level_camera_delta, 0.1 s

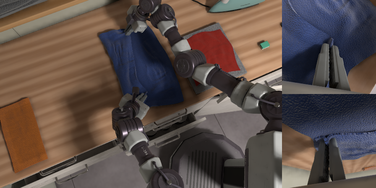R -69 1090 593, -47 87 -16, 32 0 -95, 4. L 17 1087 292, 38 71 59, 84 0 -55, 4. Camera 1097, 0 96 27, 100 0 0

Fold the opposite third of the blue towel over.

R499503500500500500496 L501503501500500500496
